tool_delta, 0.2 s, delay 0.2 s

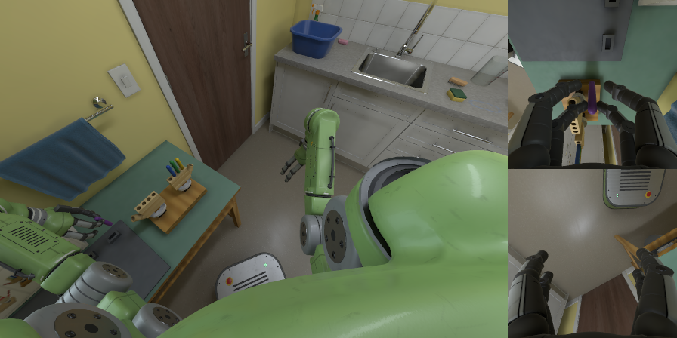R 195 588 378, 0 100 0, -93 0 -36, 126, tips 18 -74 147, 18 74 147, -18 74 147, -18 -74 147. L -558 600 163, 14 97 20, -81 -1 59, 32, tips 19 24 147, 18 -24 147, -18 -13 147, -18 13 147. Base. Camera 807, 0 84 55, 100 0 0

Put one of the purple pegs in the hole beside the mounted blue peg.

R500500500500500500500i500500500m500500500r500500500 L394495503500499498501t500500500i500500500m500511495r500487495 B500500500
